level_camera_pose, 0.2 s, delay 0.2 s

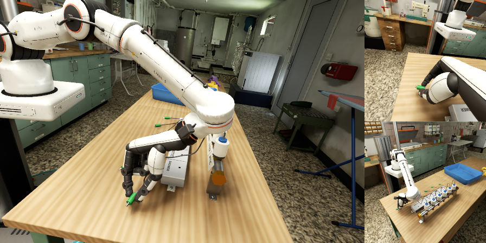R -79 371 338, -18 91 -36, -89 0 46, 1, tips 22 50 177, 23 80 178, 10 64 89, -14 61 79, -31 59 72. Base. Camera 421, 5 42 91, 99 -12 0
R480593335482591464411500546001t500500500i500500500m500500500r500500500l500500500 B500500500

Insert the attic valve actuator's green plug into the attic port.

R481588337494598481415504552001t502516495i502485495r499500500l501500500
